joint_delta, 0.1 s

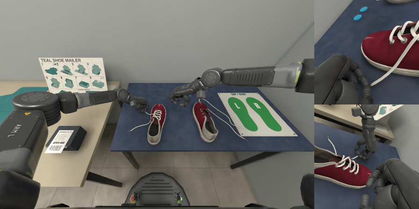R joints 116 42 -127 103 121 -31 -20, 472 -113 168, -8 4 -100, 47 88 0, 6, tips 17 32 106, 18 62 108, 6 44 74, -10 40 66, -21 39 60. L joints 83 32 -110 73 116 -30 -20, 547 90 14, -17 -15 -97, -66 75 0, 0, tips 17 -39 107, 19 -52 109, 7 -44 67, -10 -41 60, -22 -41 55. Torso joints 275. Base. Head 0 46. Camera 101 0 602, 65 0 -76, 0 -100 0

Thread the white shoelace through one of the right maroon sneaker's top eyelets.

R500500500500500500500501t500500500i500500500m500500500l500500500 L479494508483501502485501t500499499i500500499m500500502r500500501l500501501 B500500500
